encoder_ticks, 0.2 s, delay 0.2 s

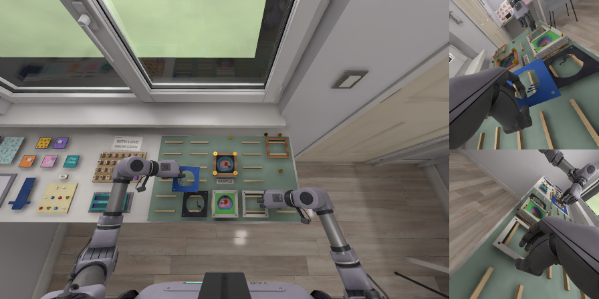R joints -23 31 110 -114 80 95, 235 -205 52, 0 0 -100, 0 100 0, 25, tips 15 27 124, 22 67 125, 5 67 125, -11 40 66, -27 38 59. L joints -3 30 97 -114 85 103, 359 237 77, -2 1 -100, -17 99 1, 7, tips 15 -30 108, 22 -59 109, 5 -44 66, -12 -42 58, -28 -40 53. Torso joints 667. Base. Head 0 69. Camera 216 0 814, 36 0 -93, 0 -100 0
1788,2398,3300,745,2954,3126,25,15,27,124,22,67,125,5,67,125,-11,40,66,-27,38,59,2012,2388,3147,745,3014,3215,7,15,-30,108,22,-59,109,5,-44,66,-12,-42,58,-28,-40,53,667,0,0,2048,2049,2829

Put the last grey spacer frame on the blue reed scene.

1788,2400,3300,746,2953,3126,24,15,27,124,22,67,125,5,67,125,-11,40,66,-27,38,59,1887,2326,3319,673,3017,3296,0,16,-34,106,22,-55,107,5,-44,67,-12,-42,58,-27,-40,53,667,0,0,2048,2047,2829
